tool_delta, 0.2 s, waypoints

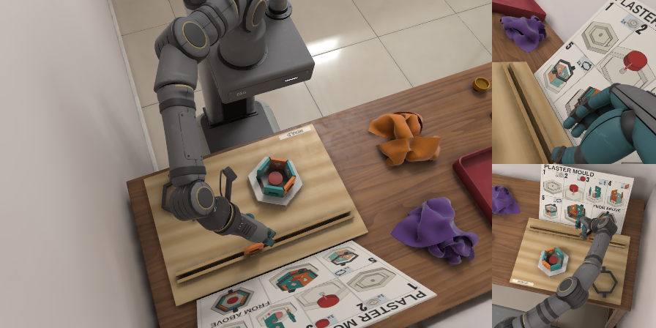R 28 735 169, 19 95 25, 80 0 -60, 22, tips 12 22 105, 18 56 105, 3 57 106. Base. Camera 870, -1 91 41, 100 1 0

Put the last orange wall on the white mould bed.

R480507495484522535499i501499501m500500500 B501500500
